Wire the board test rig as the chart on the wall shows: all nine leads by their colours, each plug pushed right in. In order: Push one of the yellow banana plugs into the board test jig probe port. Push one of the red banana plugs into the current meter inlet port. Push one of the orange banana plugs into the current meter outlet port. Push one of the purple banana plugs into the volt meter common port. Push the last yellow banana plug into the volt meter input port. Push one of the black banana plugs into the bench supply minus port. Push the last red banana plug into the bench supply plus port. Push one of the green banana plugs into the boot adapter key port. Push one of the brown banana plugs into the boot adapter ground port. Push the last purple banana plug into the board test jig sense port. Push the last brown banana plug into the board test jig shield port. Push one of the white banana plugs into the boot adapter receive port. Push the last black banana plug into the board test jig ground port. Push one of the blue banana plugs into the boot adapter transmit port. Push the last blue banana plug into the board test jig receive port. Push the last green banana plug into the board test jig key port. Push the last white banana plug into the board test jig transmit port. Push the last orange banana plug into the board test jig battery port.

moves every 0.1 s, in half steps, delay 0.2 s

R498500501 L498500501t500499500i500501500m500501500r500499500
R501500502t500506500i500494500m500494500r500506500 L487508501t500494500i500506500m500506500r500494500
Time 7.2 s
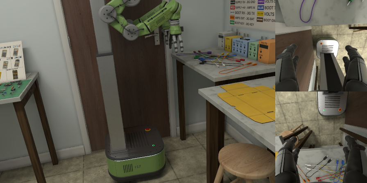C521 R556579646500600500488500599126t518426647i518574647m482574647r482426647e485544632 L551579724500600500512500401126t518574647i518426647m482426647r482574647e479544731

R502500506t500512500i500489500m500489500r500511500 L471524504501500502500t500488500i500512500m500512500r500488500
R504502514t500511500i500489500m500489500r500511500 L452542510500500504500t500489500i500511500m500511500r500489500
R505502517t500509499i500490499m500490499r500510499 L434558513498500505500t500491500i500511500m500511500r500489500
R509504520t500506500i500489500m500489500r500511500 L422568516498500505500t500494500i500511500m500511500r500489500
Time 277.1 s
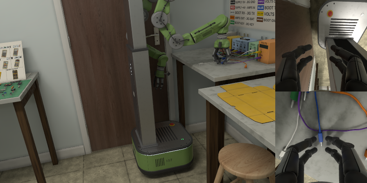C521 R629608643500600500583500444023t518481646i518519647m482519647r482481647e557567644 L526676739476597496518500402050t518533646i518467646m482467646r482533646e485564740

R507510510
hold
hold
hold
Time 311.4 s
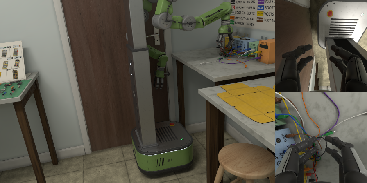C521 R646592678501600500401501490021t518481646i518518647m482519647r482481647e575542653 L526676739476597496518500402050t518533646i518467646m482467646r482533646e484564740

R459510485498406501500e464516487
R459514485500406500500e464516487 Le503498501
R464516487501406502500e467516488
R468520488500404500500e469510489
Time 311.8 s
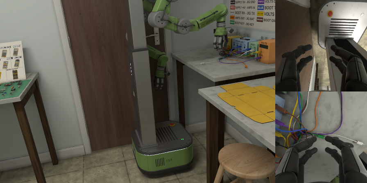C521 R637594675500600500430500428021t518481646i518518647m482519647r482481647e567546650 L526676739476597496518500402050t518533646i518467646m482467646r482533646e484564740

R474526491500404500500e474506491
R487526495500406500500e484504494
R495528498500416500500e495508498
R497528499500436500500e497510499
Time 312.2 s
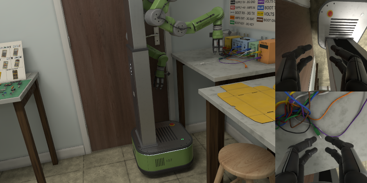C521 R632598673500600500485500401021t518481646i518518647m482519647r482481647e560549648 L526676739476597496518500402050t518533646i518467646m482467646r482533646e484564740

R498522501500460500500e497506499
R500512500500482500500e500502500
Re500502500
hold
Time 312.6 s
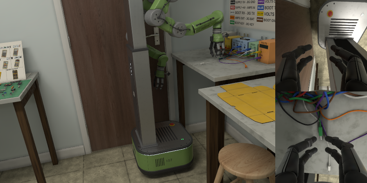C521 R631604673500600500534500406021t518481646i518518647m482519647r482481647e559550647 L526676739476597496518500402050t518533646i518467646m482467646r482533646e484564740

hold
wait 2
R502500499
hold
hold
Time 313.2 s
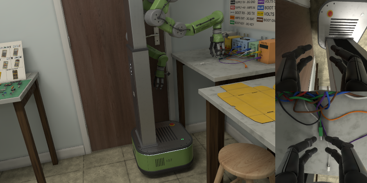C521 R631604673500600500534500406021t518481646i518518647m482519647r482481647e559550647 L526676739476597496518500402050t518533646i518467646m482467646r482533646e484564740

hold
R491512504
R483526507
R485530505
R494524501
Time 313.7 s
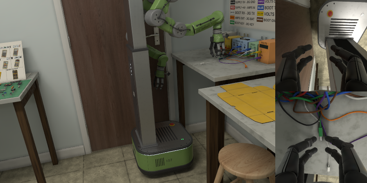C521 R631605673500600500534500406021t518481646i518518647m482519647r482481647e559551647 L526676739476597496518500402050t518533646i518467646m482467646r482533646e484564740

R506514498
R516506497
R522502499
R522502501
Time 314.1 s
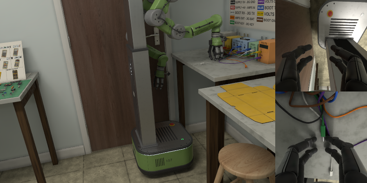C521 R629610674500600500534500406021t518481646i518518647m482519647r482481647e558553647 L526676739476597496518500402050t518533646i518467646m482467646r482533646e484564740

hold
R504500500
Ri500502501
hold
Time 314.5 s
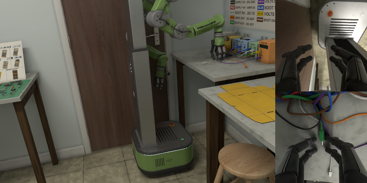C521 R633610674500600500534500406021t518481646i518517646m482519647r482481647e561553648 L526676739476597496518500402050t518533646i518467646m482467646r482533646e484564740

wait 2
R506502498t500504500i500496500m500495500r500506500
R508502499i500495500
R506502499t500504500m500495500r500506499
Rt500504500i500495500m500495500r500506500
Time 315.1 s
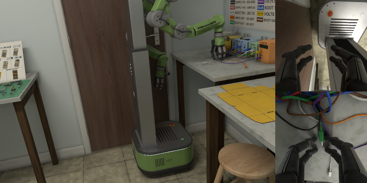C521 R634610674500600500534500406017t518483646i518516646m482517647r482484647e561553648 L526676739476597496518500402050t518533646i518467646m482467646r482533646e484564740

R503502501500500500500t500504500m500495500r500505500
Rt500504500i500495500m500495500r500505500
R501502502t500499500i500500499m500495500r500506500
Rm500495500r500505500
